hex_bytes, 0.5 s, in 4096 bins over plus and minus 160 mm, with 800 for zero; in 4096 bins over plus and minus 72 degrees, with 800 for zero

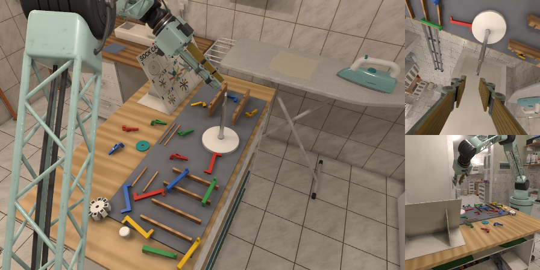R 66 566 827, 72 63 -29, 27 13 95, 36. Base. Camera 1726, 2 72 70, 100 -3 0

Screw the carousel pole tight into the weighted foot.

82B85C9F76F7BCE6ABCB6800800800
